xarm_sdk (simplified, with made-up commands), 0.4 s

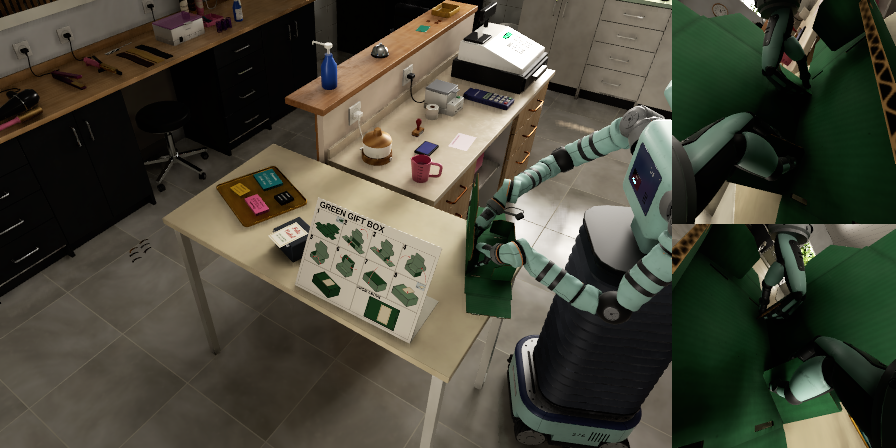R 497 -69 883, 29 6 -96, 62 74 24, 0, tips 14 31 103, 16 42 104, 5 39 103. L 497 52 883, 29 -6 -95, -62 74 -24, 0, tips 11 -32 103, 17 -43 105, 4 -41 103. Base. Camera 728 1325 2113, 14 -74 -65, -99 -16 -2
right.set_servo_cartesian([496.6, -69.0, 883.0, 166.1, 10.3, 137.4])
right.set_gripper_position(0)
right.move_thumb(13.8, 31.2, 103.3)
right.move_index(16.0, 42.2, 104.5)
right.move_middle(4.8, 38.9, 102.8)
left.set_servo_cartesian([497.5, 52.5, 882.5, -165.8, 10.2, -137.4])
left.set_gripper_position(0)
left.move_thumb(11.2, -31.8, 103.2)
left.move_index(16.6, -42.6, 104.5)
left.move_middle(3.6, -41.1, 103.2)
base.move(0.0, 0.0, 0.0)

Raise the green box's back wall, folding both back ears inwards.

right.set_servo_cartesian([496.7, -65.3, 879.5, 165.8, 9.9, 137.6])
right.move_thumb(15.6, 55.1, 92.3)
right.move_index(16.6, 27.2, 96.6)
right.move_middle(4.5, 35.9, 100.8)
left.set_servo_cartesian([499.1, 49.1, 871.6, -165.9, 9.7, -137.6])
left.move_thumb(14.9, -53.1, 94.0)
left.move_index(16.5, -26.7, 96.0)
left.move_middle(3.9, -37.6, 100.9)
base.move(0.2, 0.0, 0.0)
